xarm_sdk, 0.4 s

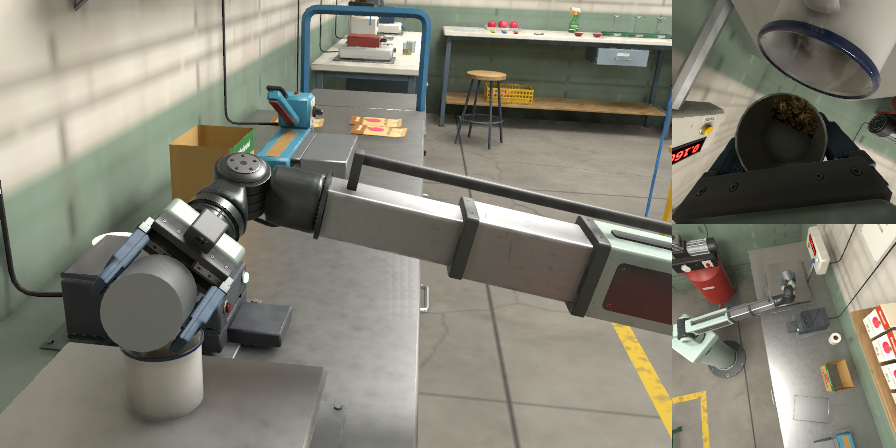R 780 -405 211, 80 52 -29, -58 56 -60, 82. Camera 1000 164 528, -58 -73 -36, -79 61 3
arm.set_servo_cartesian([779.9, -404.6, 210.6, -115.8, 48.4, -76.9])
arm.set_gripper_position(744)

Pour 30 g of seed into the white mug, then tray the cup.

arm.set_servo_cartesian([777.2, -408.0, 211.5, -115.1, 48.6, -76.4])
arm.set_gripper_position(652)
